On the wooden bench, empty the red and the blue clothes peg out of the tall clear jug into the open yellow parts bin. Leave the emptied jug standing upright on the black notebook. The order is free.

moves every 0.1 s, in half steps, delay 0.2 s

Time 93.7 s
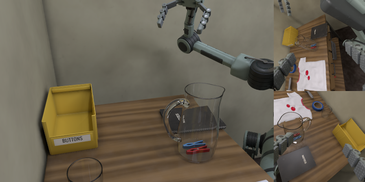C526 R533538430463567436411493545116e561569514 L637520362446563556584541535116e722548315

hold
R503504494500502500500e509498508
R509510485500504500500e521490516
R520522471498508500500e525490519
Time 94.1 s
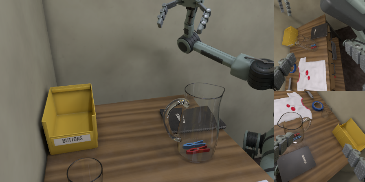C526 R533538430463567436411493545116e561569514 L637520362446563556584541535116e722548315

R531534455496512499500e518494514
R540544442494516499500e509494506
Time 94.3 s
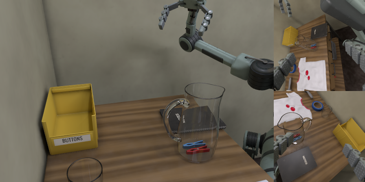C526 R534539428461567437412493547116e563568516 L637520362446563556584541535116e722548315

R543550437494518499500e497492495
R545550433494518499500e488484488
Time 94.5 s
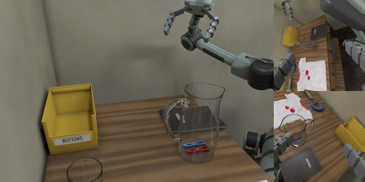C526 R539545420457566438416495553116e566566517 L637520362446563556584541535116e722548315

R546550431492516498500
R543548435492516498500
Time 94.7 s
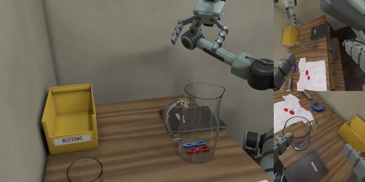C526 R544551413452565441420496560116e565564516 L637520362446563556584541535116e722548315

R540544441494516499500
R532534451494510499500
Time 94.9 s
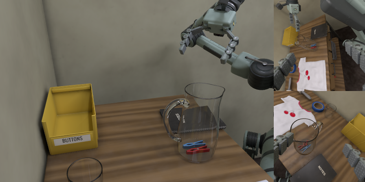C526 R549557406448563442424498565116e566558515 L637520362446563556584541535116e722548315

R523524468494506499500
R511512484
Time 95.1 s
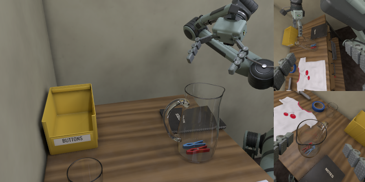C526 R552560401446563444427498569116e567554514 L637520362446563556584541535116e722548315

hold
R500500498
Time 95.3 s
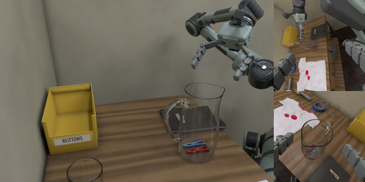C526 R554562398445562444429500570116e569548512 L637520362446563556584541535116e722548315

R500500500
hold
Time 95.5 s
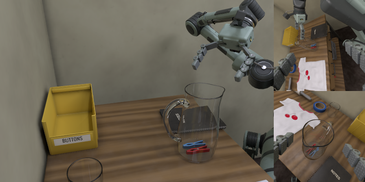C526 R554562398445562444429500570116e568548512 L637520362446563556584541535116e722548315

R497504495
R492512490
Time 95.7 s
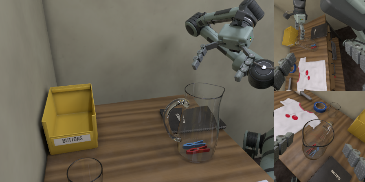C526 R554562398445562444428500570116e568549512 L637520362446563556584541535116e722548315

R485522483
R479532473
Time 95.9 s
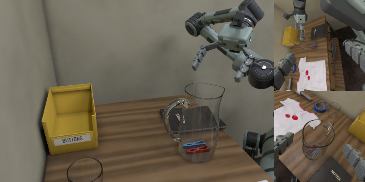C526 R553563397445562444428500570116e567549511 L637520362446563556584541535116e722548315

R474540468
R472544468
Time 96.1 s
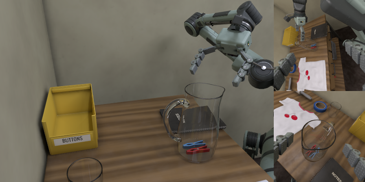C526 R551567394445562444428500570116e566548510 L637520362446563556584541535116e722548315

R471542470
R471544470
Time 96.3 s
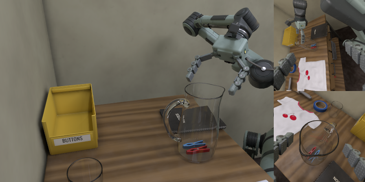C526 R548572391445562444428500570116e563548507 L637520362446563556584541535116e722548315

R473540472500500502500
R476536475
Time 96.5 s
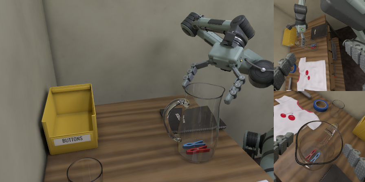C526 R544577387445562444428500570116e561548505 L637520362446563556584541535116e722548315

R483526482
R488518489
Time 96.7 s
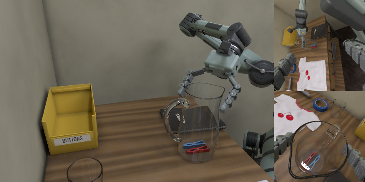C526 R542581384445562444428500570116e559548502 L637520362446563556584541535116e722548315

R495508495
R498502498
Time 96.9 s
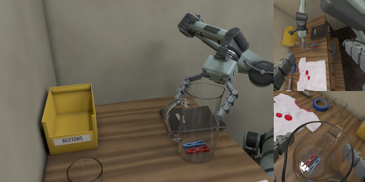C526 R541583383445562444428500570116e558548501 L637520362446563556584541535116e722548315

hold
R500500500500500500460
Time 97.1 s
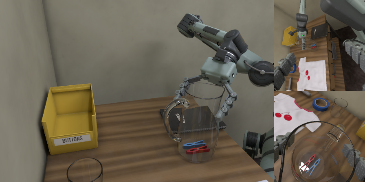C526 R540583383445561444428500570116e557548501 L637520362446563556584541535116e722548315

R500500500500500500460
R500500500500500500460
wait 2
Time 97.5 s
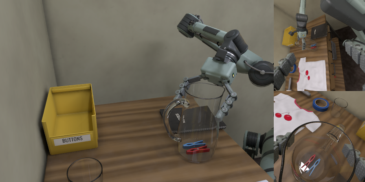C526 R540583383445561444428500570116e557548501 L637520362446563556584541535116e722548315

R500500500500500500460
R500502500500500500460
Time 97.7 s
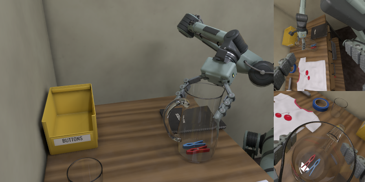C526 R540583383445561444428500570103e557548501 L637520362446563556584541535116e722548315

R500502500500500500490
R500500500500500498490
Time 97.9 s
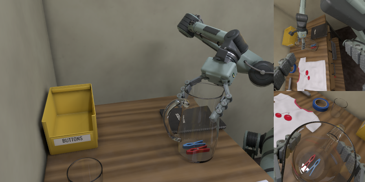C526 R540583383444561444428499570096e557548501 L637520362446563556584541535116e722548315

R500492500500500498490
R500482500
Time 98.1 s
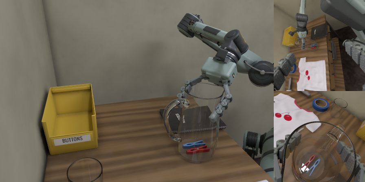C526 R540583383444561444429499570096e557548501 L637520362446563556584541535116e722548315

R500460500
R500444500
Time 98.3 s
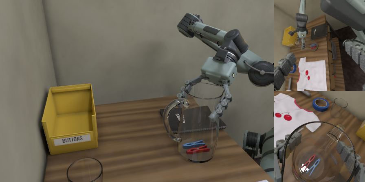C526 R540583383445562444429500570096e557548501 L636520362446563556584541535116e722548315

R500438500
R502442500
